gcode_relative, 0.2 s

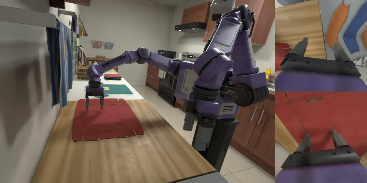R 649 -176 29, 0 14 -99, -100 -1 0, 70. L 388 333 157, 1 1 -100, 33 94 1, 87. Base. Camera 690 623 393, -33 -90 -30, -94 31 11

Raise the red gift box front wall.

T1 G91 G1 X-0.2 Y0.2 Z-4.7
